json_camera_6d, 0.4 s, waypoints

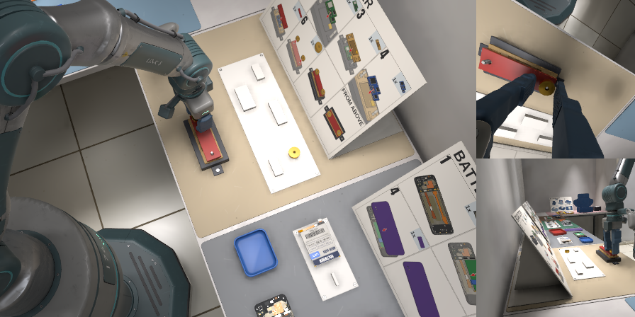R -101 -112 1081, -2 25 97, -52 -83 20, 35. Camera 1033, -2 -34 -94
{"arm": {"position": [-0.101, -0.112, 1.081], "rotation": [-0.855, 0.497, -0.150, -0.518, -0.831, 0.202], "gripper": 0.035}}

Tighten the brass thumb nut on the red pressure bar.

{"arm": {"position": [-0.108, -0.102, 1.077], "rotation": [-0.104, 0.938, -0.331, -0.991, -0.126, -0.045], "gripper": 0.035}}
